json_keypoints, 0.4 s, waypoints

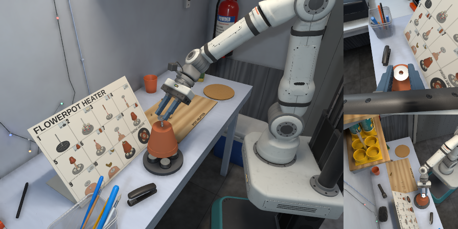R 498 91 1023, 47 60 -65, 79 -61 0, 28. Camera 366 763 1500, 12 -81 -57, -99 -15 0
{"arm": {"points": [441.2, 19.1, 1100.2, 478.6, 106.1, 1022.6, 516.9, 76.3, 1022.8]}}

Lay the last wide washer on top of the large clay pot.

{"arm": {"points": [441.2, 20.9, 1096.8, 481.8, 105.6, 1019.4, 513.7, 80.8, 1019.5]}}
